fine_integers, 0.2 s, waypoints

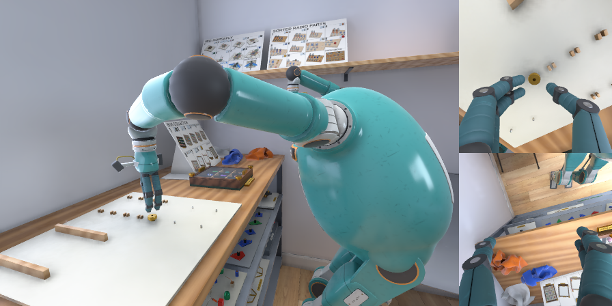R 291 -358 245, 0 0 -100, 0 100 0, 126, tips 0 -75 146, 12 74 147, -12 74 147. L 460 427 61, 1 -1 -100, 90 -44 1, 33, tips 0 26 146, 12 -25 147, -12 -24 147. Base. Camera -43 822 299, 51 -84 -17, -86 -52 -3
29088,-35843,24523,33,31413,20,12610,0,-7489,14559,1152,7363,14674,-1152,7363,14674,46031,42681,6051,26574,16601,27,3335,0,2592,14550,1151,-2480,14673,-1151,-2425,14690,0,0,0

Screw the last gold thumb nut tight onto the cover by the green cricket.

29109,-35832,24538,39,31411,20,12610,0,-7487,14559,1151,7360,14675,-1152,7360,14675,46026,42641,3842,26598,16577,11,3343,0,2600,14546,1151,-2562,14665,-1151,-2415,14695,-8,3,-1
